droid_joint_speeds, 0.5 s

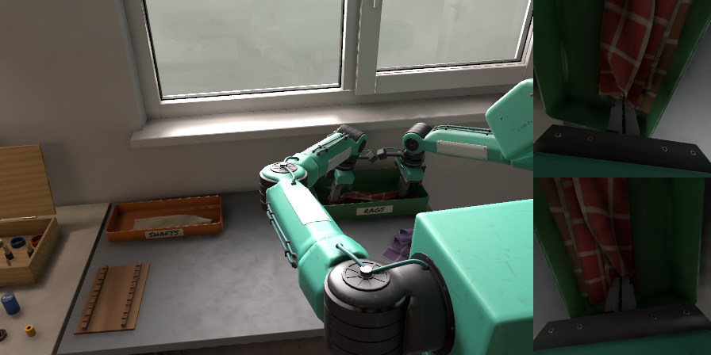R joints 83 19 -95 59 82 -71 -46, 788 -137 39, 19 4 -98, 98 -5 19, 2. L joints 83 9 -93 52 76 -82 -48, 782 85 54, 14 14 -98, -99 6 -13, 2. Torso joints 578. Base. Camera -316 417 829, 85 -10 -52, -14 -99 -4

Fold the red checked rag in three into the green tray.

[-0.01, -0.08, 0.04, -0.19, 0.12, -0.14, -0.16, 0.96, 0.00, 0.00, 0.00, 0.00, 0.00, 0.00, 0.00, 0.98, 0.000, 0.000, 0.000, 0.000]
